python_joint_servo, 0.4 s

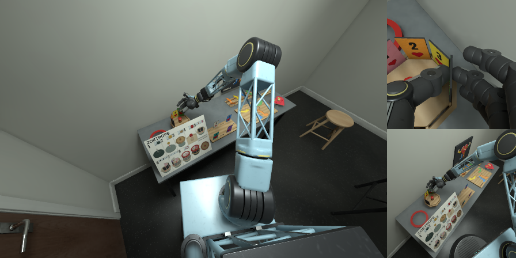R joints 18 53 23 99 60 35 -39, 799 188 145, 21 72 -66, 96 -29 -2, 0, tips 0 -12 176, 30 24 178, 0 9 177, -30 24 178. Torso joints 556. Camera 13 193 918, 59 -8 -81, -14 -99 0
arm.servo_j([0.307, 0.920, 0.398, 1.734, 1.040, 0.606, -0.687])
arm.gripper.move(0.000)
arm.move_thumb(0.000, -0.012, 0.176)
arm.move_index(0.030, 0.024, 0.178)
arm.move_middle(0.000, 0.009, 0.177)
arm.move_ring(-0.030, 0.024, 0.178)
torso.move(0.556)

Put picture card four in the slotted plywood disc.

arm.servo_j([0.311, 1.009, 0.394, 1.616, 0.925, 0.782, -0.732])
arm.move_thumb(0.000, -0.001, 0.171)
arm.move_middle(0.000, -0.007, 0.169)
arm.move_ring(-0.030, 0.025, 0.178)
